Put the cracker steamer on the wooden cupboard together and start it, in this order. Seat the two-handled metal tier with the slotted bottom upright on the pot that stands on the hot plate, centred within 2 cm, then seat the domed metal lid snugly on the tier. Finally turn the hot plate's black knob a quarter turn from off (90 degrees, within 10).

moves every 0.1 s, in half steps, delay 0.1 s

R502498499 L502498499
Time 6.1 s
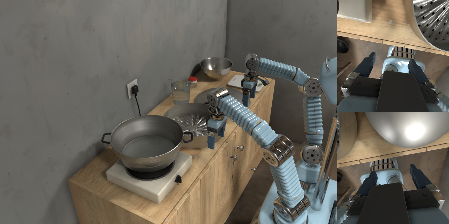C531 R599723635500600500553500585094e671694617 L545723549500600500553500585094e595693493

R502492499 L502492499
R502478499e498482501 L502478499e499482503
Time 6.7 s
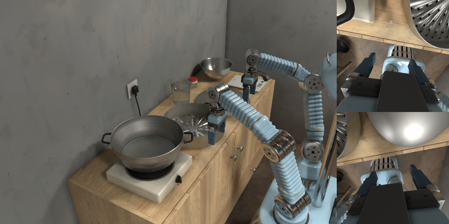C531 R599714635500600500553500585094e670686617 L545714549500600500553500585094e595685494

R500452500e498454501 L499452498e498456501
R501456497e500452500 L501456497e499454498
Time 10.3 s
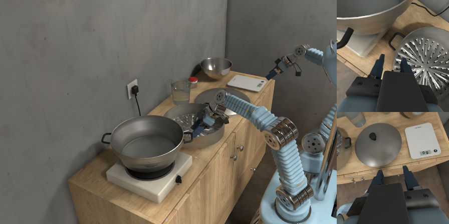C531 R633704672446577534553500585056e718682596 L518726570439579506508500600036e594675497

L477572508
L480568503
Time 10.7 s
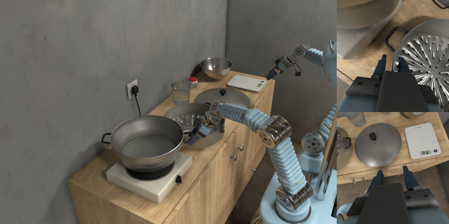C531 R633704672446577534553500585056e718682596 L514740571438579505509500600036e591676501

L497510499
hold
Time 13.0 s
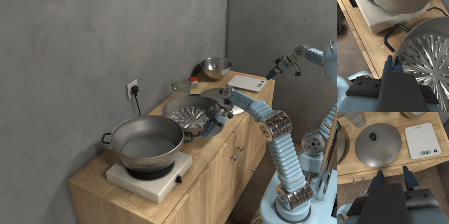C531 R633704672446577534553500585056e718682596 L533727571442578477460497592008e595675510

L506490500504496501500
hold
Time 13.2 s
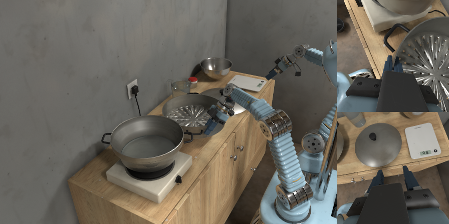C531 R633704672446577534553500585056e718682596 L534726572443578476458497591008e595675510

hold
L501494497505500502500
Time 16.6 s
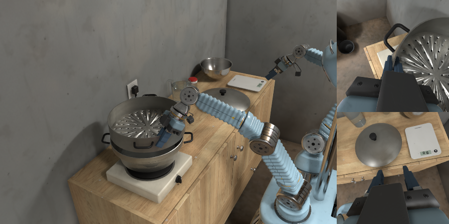C531 R633704672446577534553500585056e718682596 L480690502443579475456496590008e581681496

hold
hold
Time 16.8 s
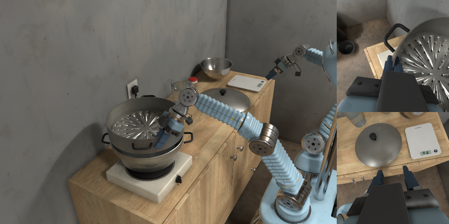C531 R633704672446577534553500585056e718682596 L480690502443579475456496590008e581681496

hold
hold
L503494503
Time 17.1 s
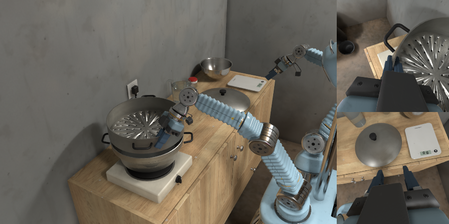C531 R633704672446577534553500585056e718682596 L480690502443579475456496590008e581681496

hold
hold
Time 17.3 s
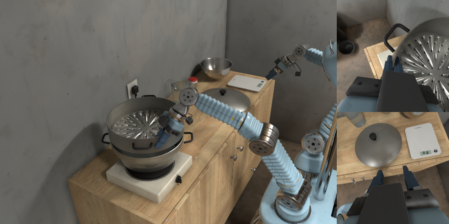C531 R633704672446577534553500585056e718682596 L480690503443579475456496590008e581681496

hold
L500510500503500501500
L500524500
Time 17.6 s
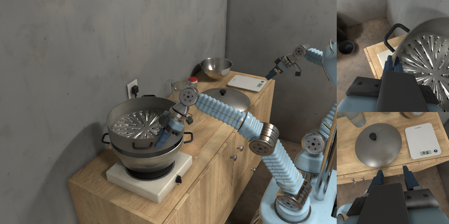C531 R633704672446577534553500585056e718682596 L480690503443579475456496590008e581681496

L500530500
L502526499
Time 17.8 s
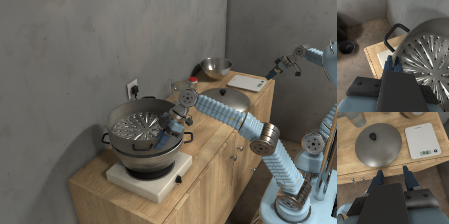C531 R633704672446577534553500585056e718682596 L480694503444578474456497590008e583680495

L502514499
hold
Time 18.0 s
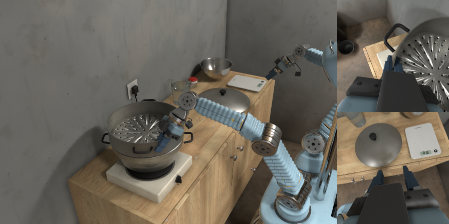C531 R633704672446577534553500585056e718682596 L480696503443578475456497590008e584680494

L503496501
hold
hold
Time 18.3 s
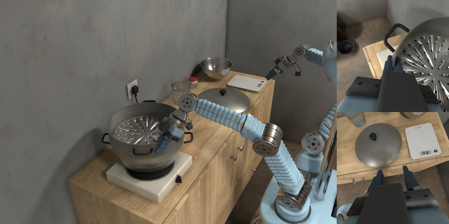C531 R633704672446577534553500585056e718682596 L480697503444579475456497590008e584680494

L500498500500500500528
hold
hold
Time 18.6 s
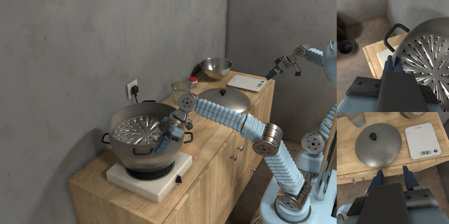C531 R633704672446577534553500585056e718682596 L480697503444579474456498590019e583680494

L502496499
hold
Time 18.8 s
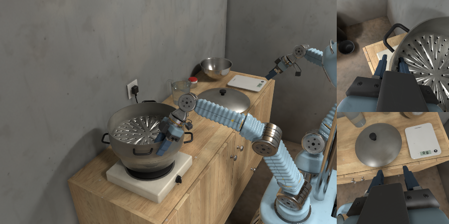C531 R633704672446577534553500585056e718682596 L480697503444579475456498590036e583680494

hold
hold
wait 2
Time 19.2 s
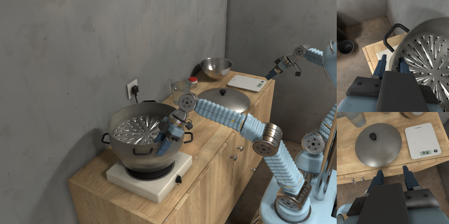C531 R633704672446577534553500585056e718682596 L480697503444579475456497590036e584680494

hold
L501498497
hold
hold
L501496497
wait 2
L504470501496500506500
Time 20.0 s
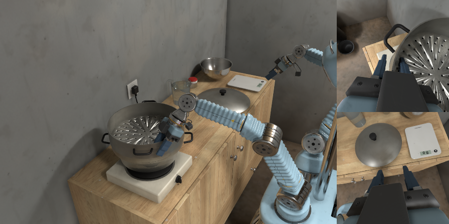C531 R633704672446577534553500585056e718682596 L480697503444579475456497590036e584680494

L510438503493502511535
L519408513489506517500
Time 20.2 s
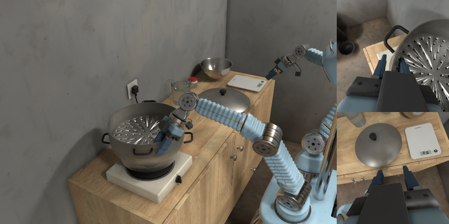C531 R633704672446577534553500585056e718682596 L480692503441576473456498590037e584680494

L528404526489510518500
L544430555493516515500
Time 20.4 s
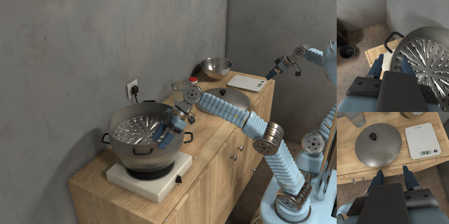C531 R633704672446577534553500585056e718682596 L483683505436571472459499591066e586679495

L559464581498520511500
L569490597501524508500
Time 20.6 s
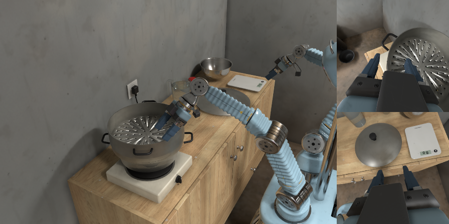C531 R633704672446577534553500585056e718682596 L488679513431568476466499594071e590677494

L570498601503526508500
L571500603502526506500
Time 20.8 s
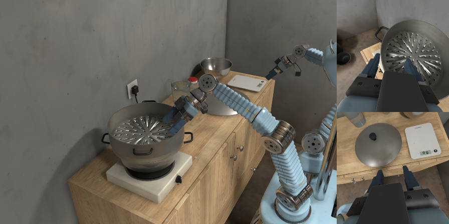C531 R633704672446577534553500585056e718682596 L497678525427566484476497597071e595676491

L571500603502526506500
L568502601502524506500
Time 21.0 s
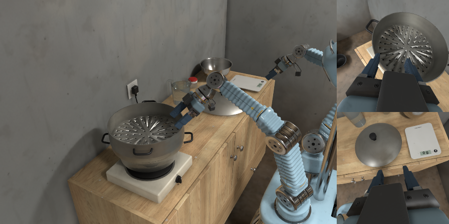C531 R633704672446577534553500585056e717682596 L502679533425565489482496598071e597675489

L569504603502524506500
L569508603502526506500
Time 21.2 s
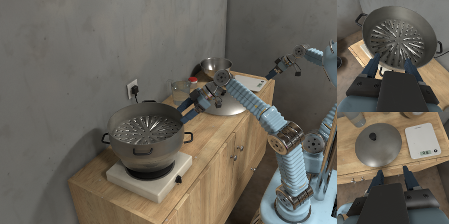C531 R633704672446577534553500585056e717682596 L508679543423563495490496599071e599675489

L567510604502526506500
L565514603502526506500
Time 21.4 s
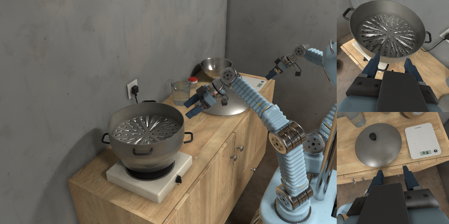C531 R633704672446577534553500585056e717682596 L516681556421561504501495600071e600674489

L561518606502524506500
L559524605502524506500
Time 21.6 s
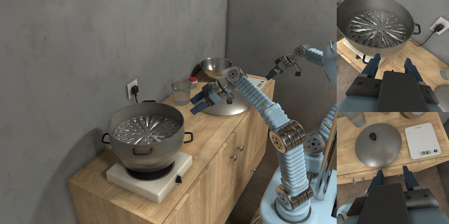C531 R633704672446577534553500585056e717682596 L521682564420560509507495600071e600674491

L559528605502524506500
L556530603502526506500
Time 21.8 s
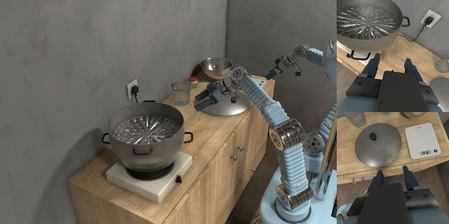C531 R633704672446577534553500585056e717682596 L528686577420558517518494598071e600674493

L555534606502526506500
L553536605502524506500
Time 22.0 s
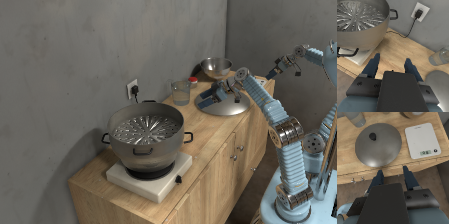C531 R633704672446577534553500585056e718682596 L532689585421556523524495597071e600673497

L553538607504524505500
L552536603502524506500
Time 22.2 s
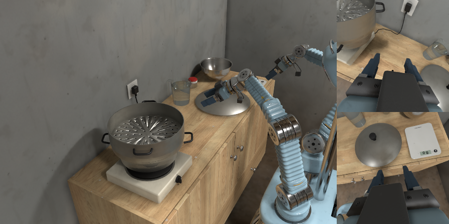C531 R633704672446577534553500585056e718682596 L537693596422555529532494595071e600674501

L552536603502524506500
L552538603502524506500
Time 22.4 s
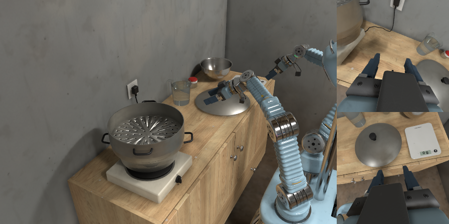C531 R633704672446577534553500585056e718682596 L543698609424553537541495591071e599674506

L554538604504524505500
L554536602502524506500
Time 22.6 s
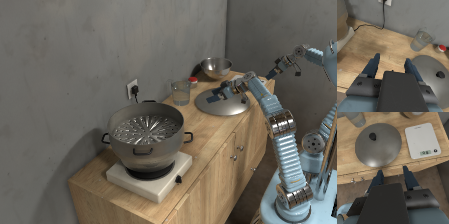C531 R633704672446577534553500585056e718682596 L547701617425552542546495588071e599674512

L552536603503524508500
L553538605503524508500
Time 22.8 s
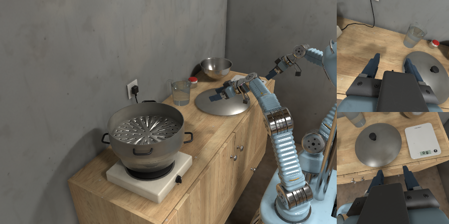C531 R633704672446577534553500585056e718682596 L553706630428549549555496583071e599676519

L553538605502524506500
L553538605502524506500
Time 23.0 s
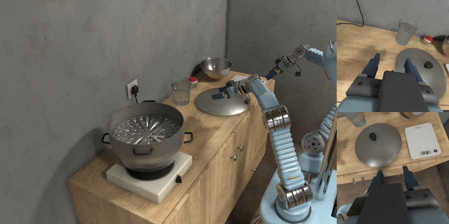C531 R633704672446577534553500585056e718682596 L557709637431548554560497580071e599678526

L552536603504524505500
L554536602504524505500
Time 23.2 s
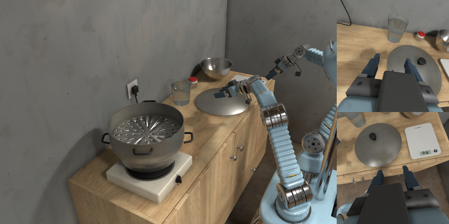C531 R633704672446577534553500585056e718682596 L563714650436546561567497574071e599680533

L554534602503526508500
L554536602503526508500
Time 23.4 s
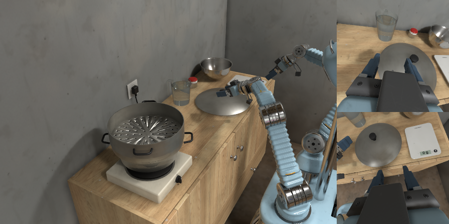C531 R633704672446577534553500585056e718682596 L567717658439545565572498569071e600683540

L549534595502522506500
L542526579504518505500
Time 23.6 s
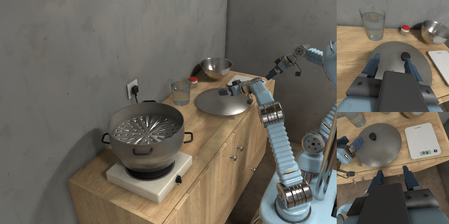C531 R633704672446577534553500585056e718682596 L572721668443544570577500564071e601687548

L530518557503514503500
L514506529
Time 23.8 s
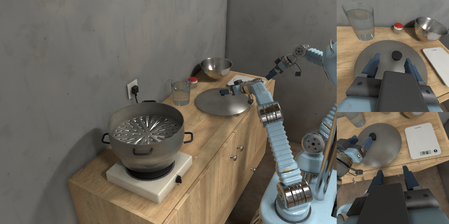C531 R633704672446577534553500585056e718682596 L576723675446542573580500560071e602690552

L506500511501504502500
hold
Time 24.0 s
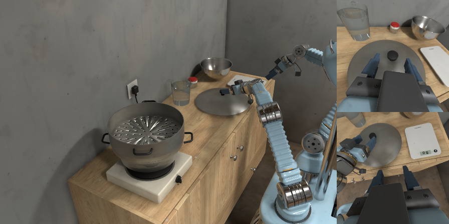C531 R633704672446577534553500585056e718682596 L576724676447542573581500559071e603691553

hold
hold
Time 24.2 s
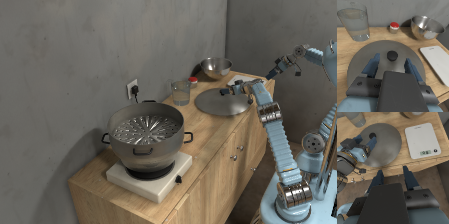C531 R633704672446577534553500585056e718682596 L576724676447542574581501558071e603691553

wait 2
L499494496
hold
L499494496
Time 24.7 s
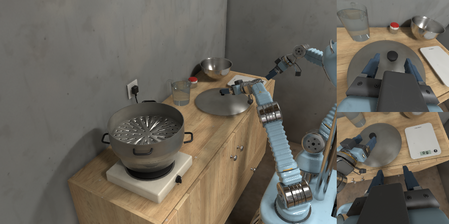C531 R633704672446577534553500585056e718682596 L576724676447542574581501558071e602691553

hold
hold
L492508509500500500493
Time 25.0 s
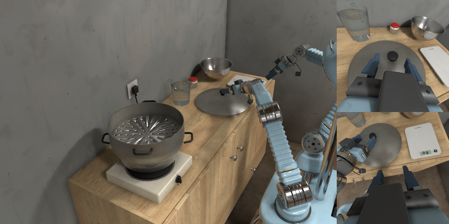C531 R633704672446577534553500585056e718682596 L576724676447542574581501558071e602691553

L482518521
L475530532
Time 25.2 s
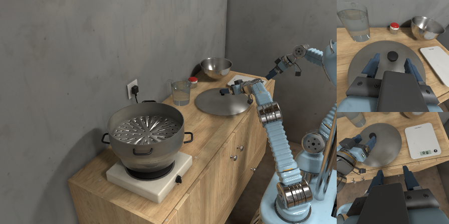C531 R633704672446577534553500585056e718682596 L575725677447542574581501558065e602693555

L474530534
L477528531
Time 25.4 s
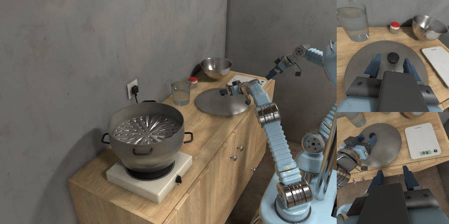C531 R633704672446577534553500585056e718682596 L573728681447542573581501558064e601696559

L481520525
L489508512
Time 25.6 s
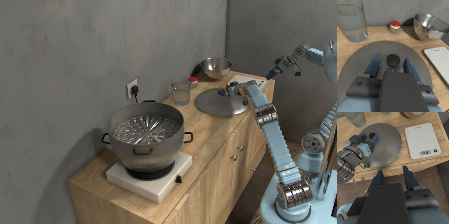C531 R633704672446577534553500585056e718682596 L570731684447542573581501558064e601699561

L497500503
hold
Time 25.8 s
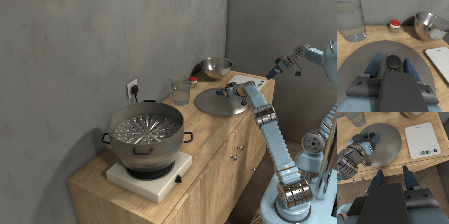C531 R633704672446577534553500585056e718682596 L569732685447542573581501558064e600700562

L501498497502500499460
L501498497502500499460
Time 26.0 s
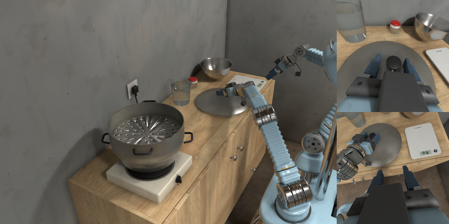C531 R633704672446577534553500585056e718682596 L569732685447542574581500558058e600700562

L501496497500500500460
L501494497500500500460
